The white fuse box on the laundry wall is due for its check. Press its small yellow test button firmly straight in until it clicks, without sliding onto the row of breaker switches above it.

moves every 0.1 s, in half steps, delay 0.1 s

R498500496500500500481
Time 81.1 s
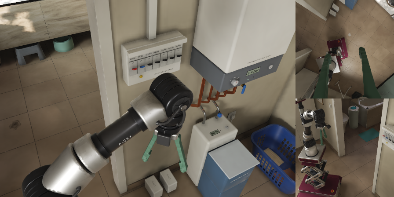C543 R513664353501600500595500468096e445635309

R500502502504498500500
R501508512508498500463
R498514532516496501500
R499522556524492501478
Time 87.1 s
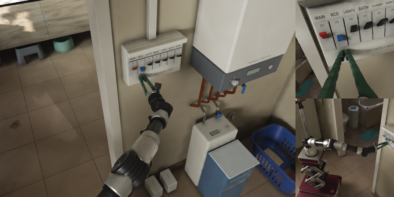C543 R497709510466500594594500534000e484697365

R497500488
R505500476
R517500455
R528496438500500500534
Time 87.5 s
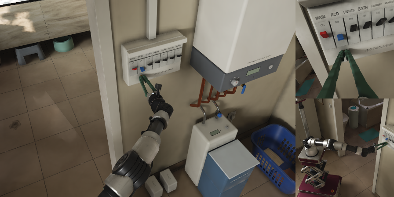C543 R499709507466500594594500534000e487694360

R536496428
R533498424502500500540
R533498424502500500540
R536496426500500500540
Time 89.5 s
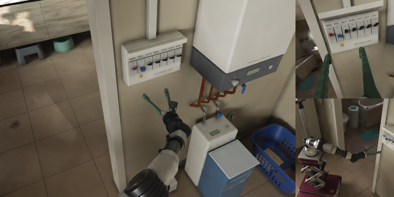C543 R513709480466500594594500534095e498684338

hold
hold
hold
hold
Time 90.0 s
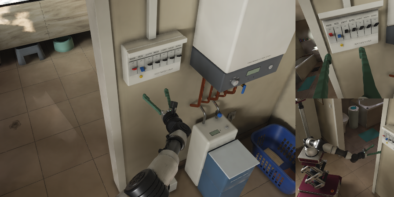C543 R513709480466500594594500534095e498684338

done
